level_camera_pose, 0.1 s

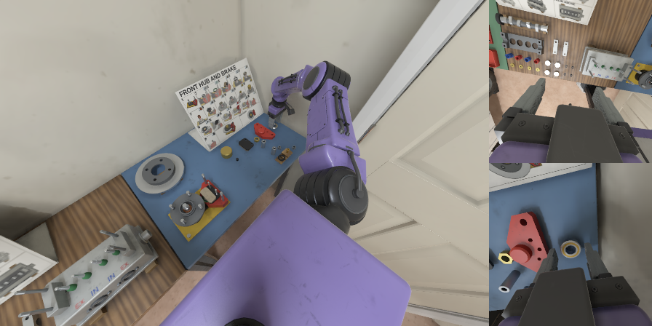R 166 626 684, 0 100 0, 70 0 71, 54. L -565 280 -121, 0 100 0, 70 0 72, 94. Base. Head -46 56. Camera 659, 0 83 56, 100 0 0
R542657421500600500570500571054 L359570220500600500570500572094 B500500500 E500500

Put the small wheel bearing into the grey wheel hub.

R542659421500600500570500571054 E501500
